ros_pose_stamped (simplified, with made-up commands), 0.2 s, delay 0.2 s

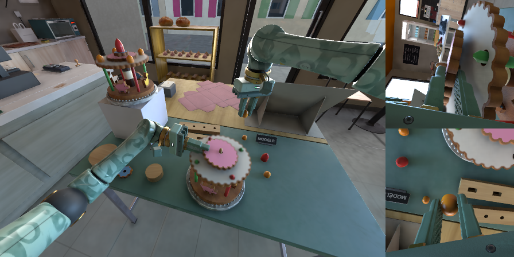R 580 -190 252, 0 0 -100, -18 98 0, 21. L 466 -42 183, -31 -94 -12, 4 11 -99, 13. Base. Head 0 41. Camera 169 0 536, 75 0 -66, 0 -100 0
right_pose: {position: {x: 0.5803, y: -0.1898, z: 0.2524}, orientation: {x: -0.090, y: 0.996, z: -0.001, w: 0.001}}
right_gripper: {position: 0.0213}
left_pose: {position: {x: 0.4657, y: -0.0422, z: 0.1831}, orientation: {x: -0.117, y: -0.739, z: 0.656, w: 0.103}}
left_gripper: {position: 0.0133}
base: {forward: 0.0000, left: 0.0000, turn_left: 0.000}
head: {pan: -0.002, tilt: 0.719}

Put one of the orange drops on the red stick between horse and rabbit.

right_gripper: {position: 0.0195}
left_pose: {position: {x: 0.4654, y: -0.0423, z: 0.1815}, orientation: {x: -0.118, y: -0.744, z: 0.650, w: 0.103}}
base: {forward: 0.0000, left: 0.0001, turn_left: 0.000}
